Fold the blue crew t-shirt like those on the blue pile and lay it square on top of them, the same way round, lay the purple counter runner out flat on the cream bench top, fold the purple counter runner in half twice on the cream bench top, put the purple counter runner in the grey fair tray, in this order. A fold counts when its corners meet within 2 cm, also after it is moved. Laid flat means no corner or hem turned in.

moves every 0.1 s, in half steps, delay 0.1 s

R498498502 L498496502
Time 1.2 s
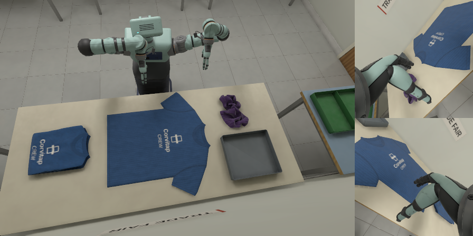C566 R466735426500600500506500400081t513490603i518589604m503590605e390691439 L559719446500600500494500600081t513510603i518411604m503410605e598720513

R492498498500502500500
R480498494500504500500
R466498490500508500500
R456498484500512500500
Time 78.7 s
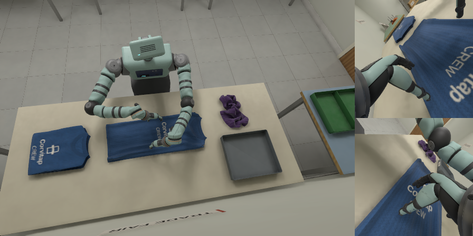C566 R481783370500600500599500516073t513498606i518582606m503585606e387752376 L489784324500600500599500515079t513506605i517415605m504415606e536758392

R502532502 L498530502
R502530504 L498528502
R502522504 L498522504
R502514502 L498516504
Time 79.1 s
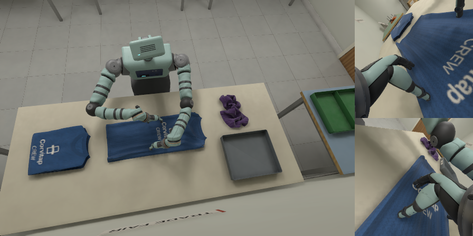C566 R481790370500600500599500515078t513494604i518585605m503584606e387756376 L489790324500600500599500515079t513506605i517415605m504415606e535761392

R500510502 L500508504
R500506502 L500506504
R500506502 L500506504
R500506502 L500506504
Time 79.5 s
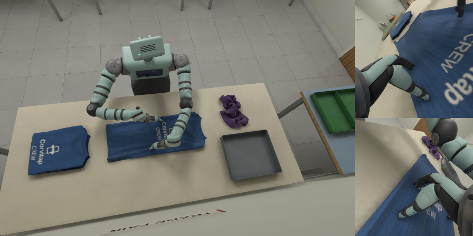C566 R481793370500600500599500515078t512494604i518585605m503584606e387758377 L489793324500600500599500515078t513506605i517415605m504415606e535762393

R500506502 L500504504
R500506502 L502504504
R500506502 L502506504
R500506502 L500506504
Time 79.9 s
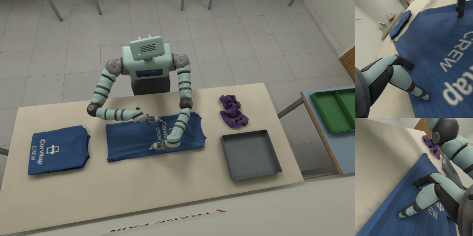C566 R481795370500600500599500515078t513494604i518585605m503585606e387759377 L488795324500600500599500515079t513506605i517415605m504415605e534763393

R500504502m501500499 L502506504
Lt500499500
Rm501500500
hold
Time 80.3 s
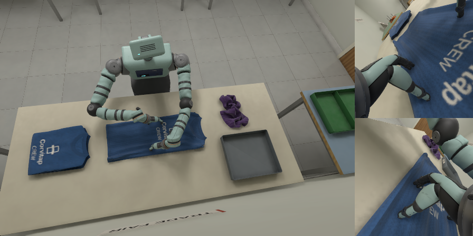C566 R481796370500600500599500515078t512494604i518585605m503585605e387760377 L488796324499600500599501515079t513507604i517415605m503415605e534763393

Lm500501500
Rt501499500 Li501500500
hold
Rm501500501
hold
Rt501502501i500498501m501498501 Lt500497500i500502500m500503501
R502502502t500506501i500496501m500497500 Lt500493502i500504501
Rt500515502i500490502m500494500 Lt500485502i500509502m500506501
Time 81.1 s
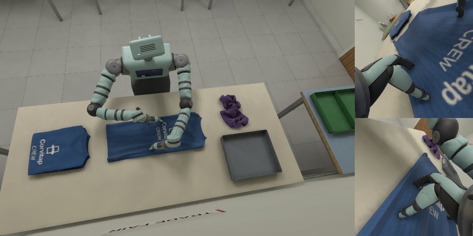C566 R481796370501600500599499515077t513495605i518584606m503585605e387760377 L488796324499600500599501515078t513506604i518416605m503415605e534764393

R504504502t501527501i499483501m500491500 L506504504t501473501i499517502m500511501
Rt502538497i499475500m500487500 Lt502461497i499525501m500515500
R504504502t502534495i500478499m500489500 L506506502t502466495i499522499m500512500
R504506500t502526492i500482497m500490499 Lt502472491i500523494m500516498
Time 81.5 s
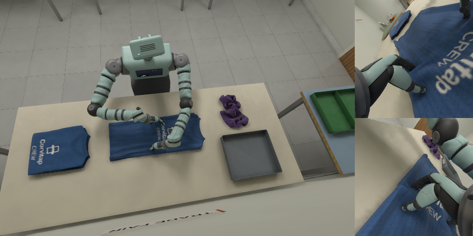C566 R482795370500600500599500515036t513521606i517566607m503573605e388759377 L489795324499600500599501515035t513478605i517433607m503428605e535763393

R504506500t503523488i500475491m500477496 L506506502t502480491i500525492m500522497
R504504502t501511494i500481494m500482498 L508506502t501492496i500516495m500516498
R504502502t500501499i500491497m500492499 Lt499501500i500507498m500505500
Rt499493502i500497499m500500501 L506502504t499506502i500502500m500501501
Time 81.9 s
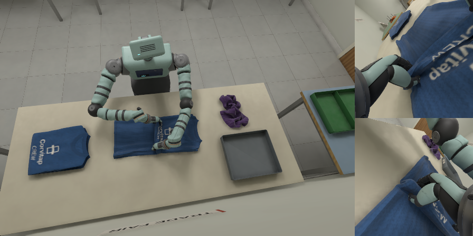C566 R483796370500600500599500515005t514537600i517554604m503555604e389760377 L490796324499600500599501515008t515466601i517446604m503445604e535764393

R502502502t499480504i500509501m500509501 L508502504t498517503i501491501m500492502
R504502502t499486504i501507502m500506502 Lt498512502i501494501m500495501
R504502502t499482503i501511502m500509502 L506504504t499516501i501491501m500492501
R504502502t499489501i501506501m500503501 L506504504t499509501i500496501m500497501
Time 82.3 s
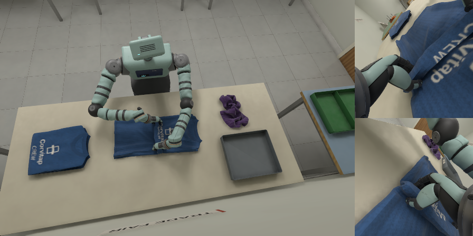C566 R483796370500600500599500515024t513522604i518558605m503560605e389760376 L491796324499600500599501515024t513478604i518441605m503441604e536764393

R504504502t500485500i500511500m500509500 Lt499514500i500491500m501492501
R504504500t500492500i500506500m500504501 L504504504t500508500i500494500m501495501
R504504500t500492500i500508500m500506501 L506504504t500508500i500493500m501494501
Rt500499500i500503500m500502500 Lt500501500i500498500m500498501
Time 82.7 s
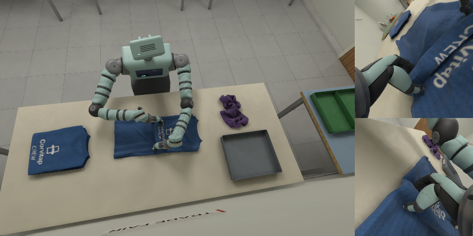C566 R484796370500600500599500515042t513511604i518565605m503565605e390760376 L491796324500600500599500515041t512489604i518435605m504435605e536764393

R504504502t500505500i500499500m500499500 L506504502t501494500i500502500m500500501
R506504502t501521497i500488499m500494499 Lt502479497i500512498m500506499
Rt503534491i500480496m500490498 L506504504t503467491i499520495m500511497
R504502500t504536487i499477493m500488497 L506504504t503466487i499523493m500513496
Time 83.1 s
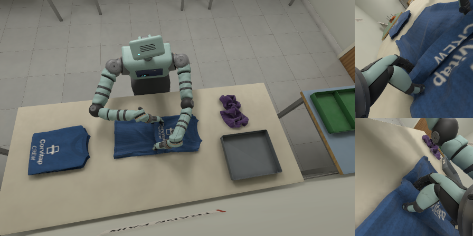C566 R485796370500600500599500515028t513521603i518560605m503562604e391760376 L492796324500600500599501515026t513478603i518440604m504438604e537764393

R504502502t503525489i499481494m500488498 L506502502t502476489i500518494m500511497
R504500504t502517492m500491498 L506500504t502482492i500516495m500508499
Rt502517492i500484495 Lt502482491i500517494m500508499
R504500502t502519491i500483494m501492498 L506502504t502480491i499518494m500509499
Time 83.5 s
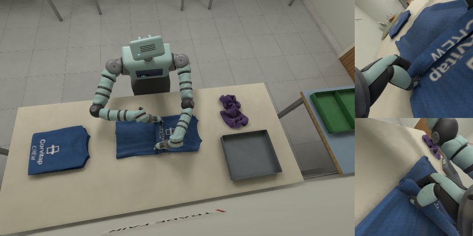C566 R485796370500600500599500515004t514535600i517551603m503552603e391760376 L493796324500600500599500515006t515466600i518447603m504446603e538765394

R506500502 L506502504t502479489i499519493m500510498
Rt502521490i499482493m500491498 L506502504t502478489m500510497
R506502502t502522489i499481492m500490497 L506504504t502476487i497520491m500511496
Rt503523488m500490496 L508504504
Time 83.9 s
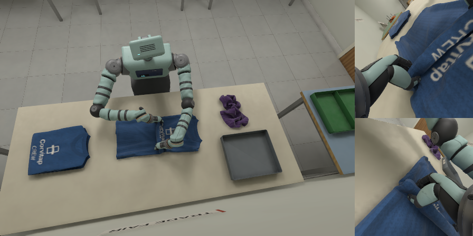C566 R486796370500600500599500515003t513535601i515550604m503550604e392760376 L493796325500600500599500515006t516467601i522449604m503447604e538765394

R504502502t503525487i501479491m501490496 Lt501474487i494519492m501512496
R506502502 L506504502i493517492
Rt501526486i497479490m500489495 L506504504t502473486i493517492
R504504502i499478489 L506504504t503473485i497520491m500512496
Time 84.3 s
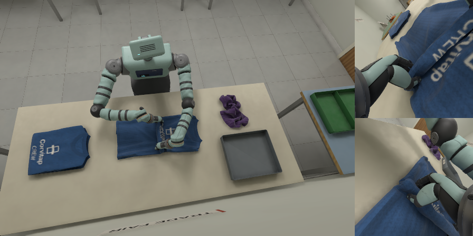C566 R487795370500600500599500515003t515535602i518550605m504549604e393760376 L494796325500600500599500515005t514467602i519450604m504448604e538765394

R504504502t502527485m500489495 L506504502
Lt502472485
Li495520490
Ri499477489 Li496521490m500513495
hold
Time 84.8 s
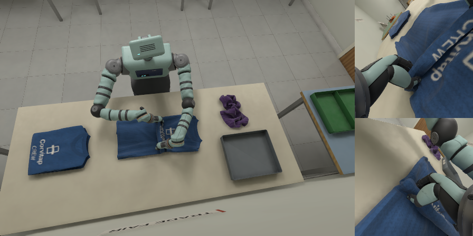C566 R487796371500600500599500515002t515535602i517550605m503549605e393760375 L494795325500600500599500515005t515467603i520451605m504449605e539765394

Lt503471484
Rt502527485
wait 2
R508498502 L510498502
R514490504 L516490504
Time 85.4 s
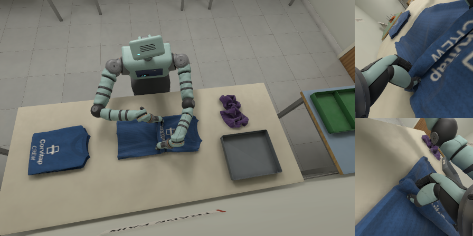C566 R487795370500600500599500515002t515534602i518550605m503549605e393760375 L494795325500600500599500515005t514467603i518451605m504449605e539765394

R522478506 L524480506
R528466508 L530466508i499522489
R532458510m501489495 L532458510
R534456510t502528484 L534456510
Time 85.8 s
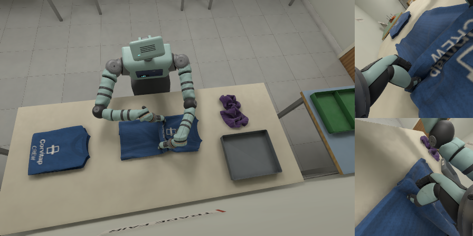C566 R492792371500600500599500515002t516535602i519550605m503549605e397757374 L499792325500600500599500515005t514467603i517451605m504450605e542764394

R536456508 L536456508
R536456508m500488494 L536456508
R536458508 L536456508
R536458508 L534456508
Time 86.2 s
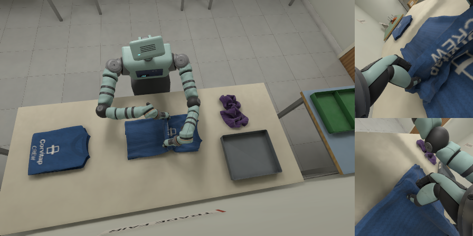C566 R500781373500600500599500516002t516535602i519550605m505549605e407749372 L508781327500600500599500515005t514468603i517451605m504450605e549759395

R534456508 L534456508
R534456508 L536456508
R534456508 L534456508
R534458508i497476488 L534458508
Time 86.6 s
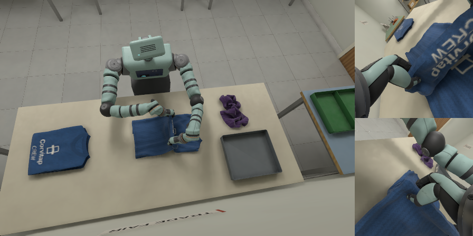C566 R508772374500600500599500515002t516535602i519550605m505549605e416742371 L516772328500600500599500515005t514468603i517451605m504450605e553753395

R532460508 L532460508
R528464508 L528464506
R520472506 L520472506
R512480504 L512480506
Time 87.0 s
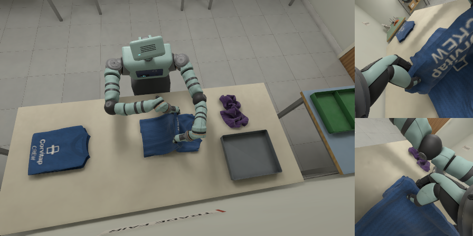C566 R515764375500600500599500516002t516535602i519550605m505548605e423737372 L523764329500600500599500515005t514468603i517451605m504450605e556748396

R506488504 L506488504
hold
hold
hold
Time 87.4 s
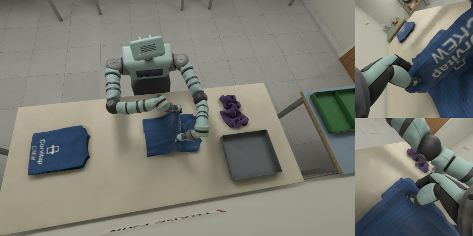C566 R517763375500600500599500515002t516535602i519550605m505548605e424736373 L524763329500600500599500515005t514468603i517451605m504450605e556747396

hold
hold
R496498502 L494498504
hold
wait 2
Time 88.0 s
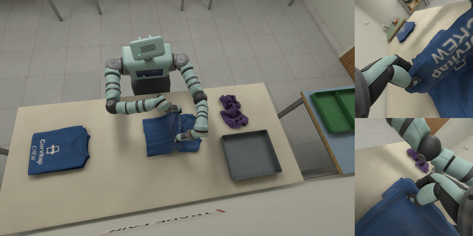C566 R516763375500600500599500515002t516535602i519550605m505548605e423736372 L524763329500600500599500515005t514468603i517451605m504450605e556748396

R498496502
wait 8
R500490504 L500490504
R504482504 L504482504
R508474506 L508472506498500500500
R512466506498500500500 L512466508
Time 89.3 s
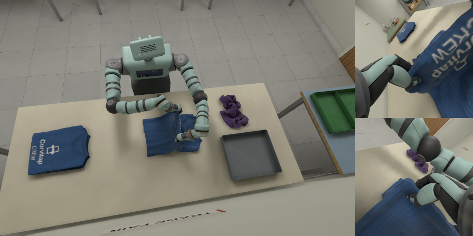C566 R518760376500600500599500515002t516535602i519550605m505548605e425734373 L525760329500600500599500515005t513468603i517451605m504450605e556746396

R514460508496500498500 L516458510496500498500
R516454510496500498500 L516452510
R514450510 L514452510498500500500
R512450508496500500500 L512450510498500500500
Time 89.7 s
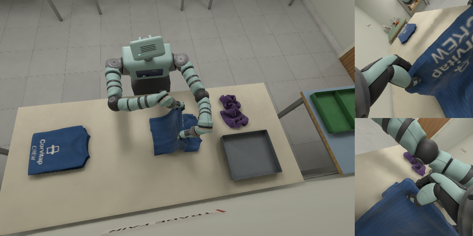C566 R521751377500600498599500516002t516534602i519550605m505549605e429728375 L529751330500600498599500515005t513468603i517451605m504450605e558740396

R508450508 L508450510496500500500
R506450510496500498500 L506450512496500498500
R504448510496500498500 L504450512496500498500
R500448510496500498500 L500448512496498500500t504470483
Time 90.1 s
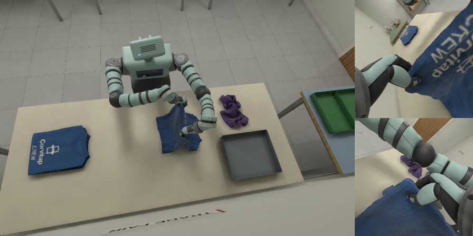C566 R523740378501600495599500516002t516534602i519550605m505549605e432721377 L531740332501600495599500515005t513468603i517451605m504450605e558733397

R498448510496500498500 L498446510496498500500
R496448510496500500500 L496448510496500500500
R496448510496500500500 L496448512496500498500
R496448510494500498500 L496448512496500498500
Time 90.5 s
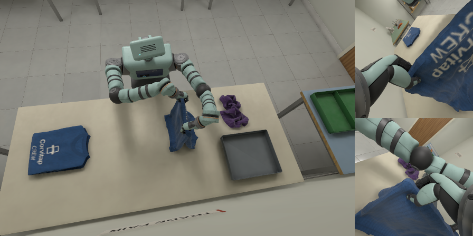C566 R523729380501600492599500516002t516534602i519550605m505549605e434714380 L531729333501600492599500515005t513468603i517451605m504450605e556725398

R496448512 L496448512496500500500
R496448510496502500500 L496448512496500500500
R496448510496502500500 L496448512494500498500
R496448510496500500500 L496450512
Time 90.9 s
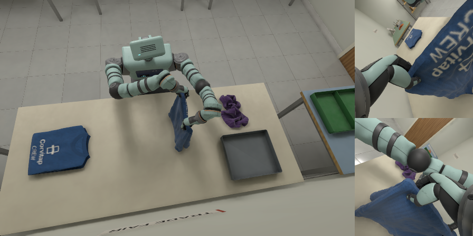C566 R523718382501599489599500515002t516534602i519550605m505549605e435707384 L531718335502599489599500515005t513468603i517451605m504450605e553717399

R496454510496500498500 L496454512496500500500
R496460510496500498500 L496460512496500500500
R496468506 L496470510
R498478504498500500500 L496480508498500498500
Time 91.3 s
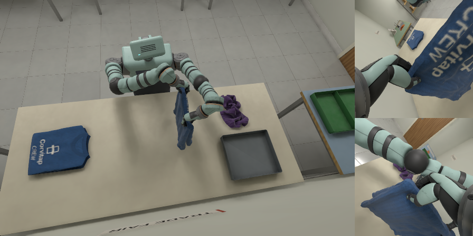C566 R523710383502599487599500515002t516534602i519550605m505549605e436702387 L530710336502599487599500515005t513468603i517451605m504450605e549710401

R498488504 L496488506
hold
hold
hold
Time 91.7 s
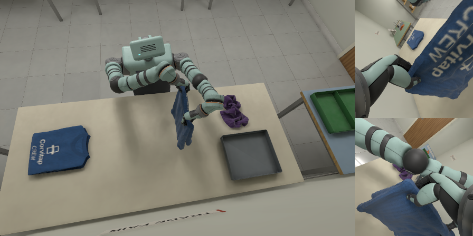C566 R523709383502599486599500515002t516534602i519550605m505549605e437701387 L530709336502599486599500515005t513468603i517451605m504450605e548708401

hold
hold
L496498508
hold
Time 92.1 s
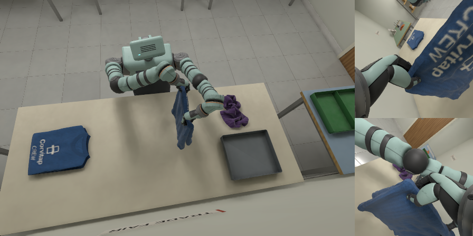C566 R523709383502599486599500515002t516534602i519550605m505549605e437701387 L530709337502599486599500515005t513468603i517451605m504450605e549708401

hold
hold
hold
hold
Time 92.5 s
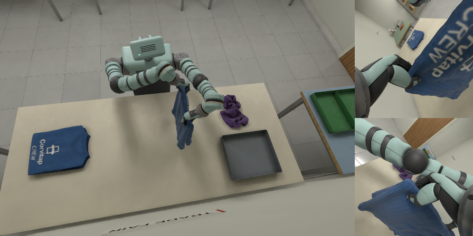C566 R523709383502599486599500515002t516534602i519550605m505549605e437701387 L530709337502599486599500515005t513468603i517451605m504450605e549709401

hold
hold
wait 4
B500498500
B501492500
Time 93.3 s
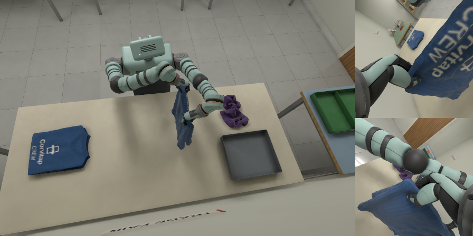C566 R523709383502599486599500515002t516534602i519550605m505549605e436701387 L530709337502599486599500515005t513468603i517451605m504450605e549709401

B501484500
B501476500
B502469500
B503462500
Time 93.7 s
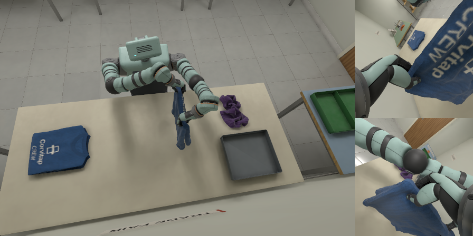C566 R515709381502599486599500515002t516534602i519550605m505549605e430702386 L523709335502599486599500515005t513468603i517451605m504450605e542708399

B503456500
B503451500
B503446500
L496498506 B504441500
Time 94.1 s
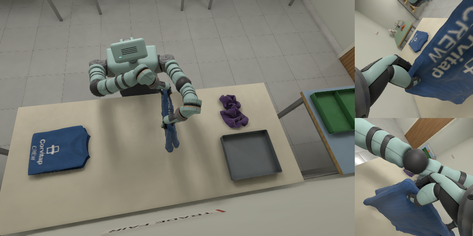C566 R493709376502599486599500515002t516534602i519550605m505549605e406702380 L500709330502599486599500515005t513468603i517451605m504450605e518708394

B504437500
B504434500
B504432500
B505430500
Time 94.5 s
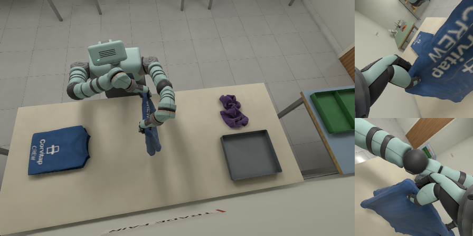C566 R464709370502599486599500515002t516534602i519550605m505549605e377702374 L471709323502599486599500515005t513468603i517451605m504450605e490709388

B505430500
B504430501
B504431501
B504433500
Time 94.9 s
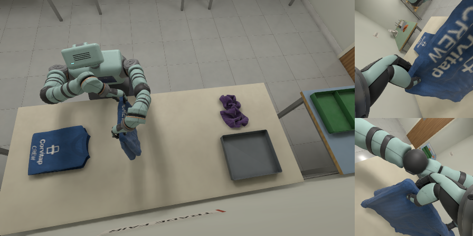C566 R434709363502599486599500515002t516534602i519550605m505549605e348701367 L441709317502599486599500516005t513468603i517451605m504450605e460709381

B504436500
B504439500
B504443500
B503448500
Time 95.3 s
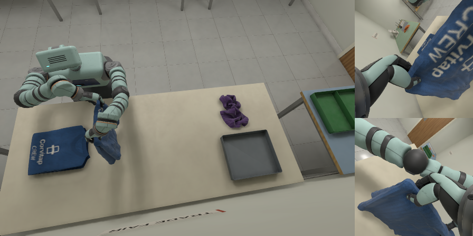C566 R410709358502599486599500515002t516534602i519550605m505549605e327701363 L417709311503599486599500515005t513468603i517451605m504450605e439709376

B503454500
B503460500
B502466500
B502473500
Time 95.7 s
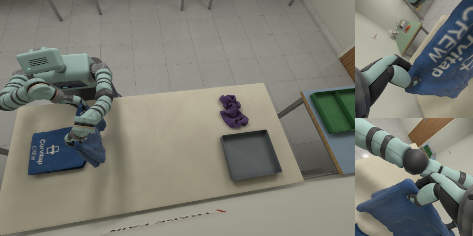C566 R389709353502599486599500515002t516534602i519550605m505549605e303701357 L396709306503599486599499515005t513468603i517451605m504450605e415709371

B501481500
B501488500
hold
hold
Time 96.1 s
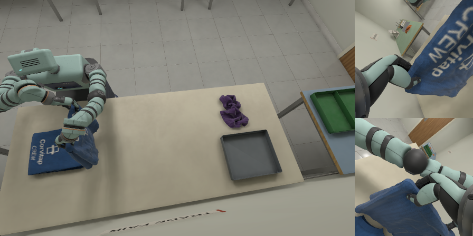C566 R383709351502599486599500515002t516534602i519550605m505549605e297701356 L390709305503599486599499515005t513468603i517451605m504450605e410709369

hold
hold
hold
L494496506500500500500
